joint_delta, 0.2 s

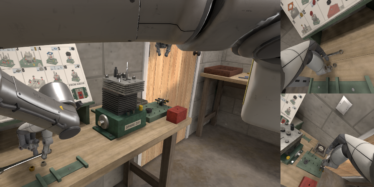R joints 92 81 -86 134 62 -68 82, 592 -247 352, 0 0 -100, 100 -1 0, 12, tips 15 30 134, 16 70 136, 7 47 79, -11 44 71. L joints 61 70 -100 114 21 -58 112, 605 348 50, 0 0 -100, -94 -35 0, 11, tips 15 -31 134, 16 -70 136, 7 -47 80, -11 -44 71. Torso joints 690. Base. Camera 42 512 422, 64 -71 -29, -73 -68 6

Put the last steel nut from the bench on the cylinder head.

R506501492500499503502499t500500500i500500500m500500500r500500499 L498472511496532426563501t500500500i500500500m500500500r500500500 B500500500
